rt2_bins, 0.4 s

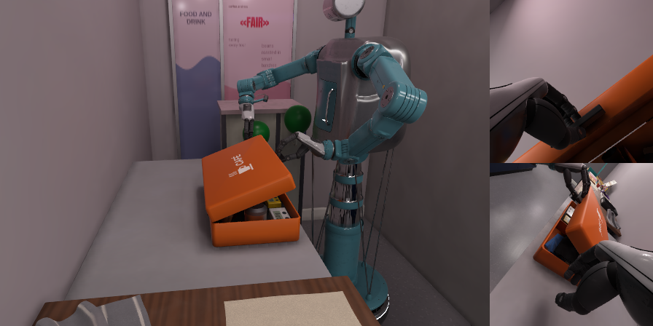R 426 -52 967, 0 0 -100, 17 98 0, 26, tips 15 26 124, 21 68 126, 4 67 125. L 374 292 993, 86 -9 -51, -51 0 -86, 6, tips 16 -31 124, 21 -52 124, 4 -52 125. Base. Camera 640 1406 1340, -13 -94 -31, -99 13 0

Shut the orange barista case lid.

0 128 128 128 128 128 128 184 128 128 128 128 128 128 128 128 128 117 127 100 127 105 129 255 128 128 128 128 128 128 128 128 128 128 128 128
